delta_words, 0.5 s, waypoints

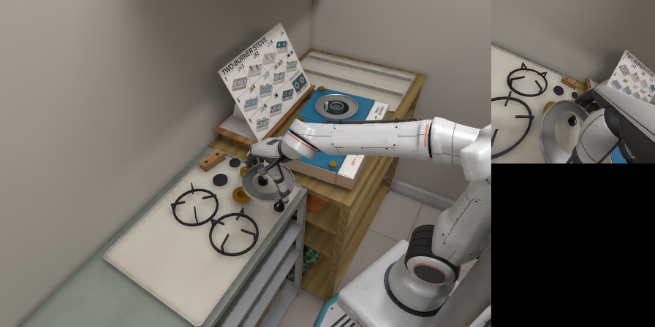R 0 827 736, -1 100 0, -54 0 84, 136, tips 21 -21 171, 30 157 171, 6 159 171, -17 155 170, -40 151 143. Base. Camera 942, -6 71 70, 100 8 0

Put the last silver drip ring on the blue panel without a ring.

R right 76 up 11 away 94 tipaway 1 ccw 7t500505501i499492503m500498501r500500500l500500500 B500500500
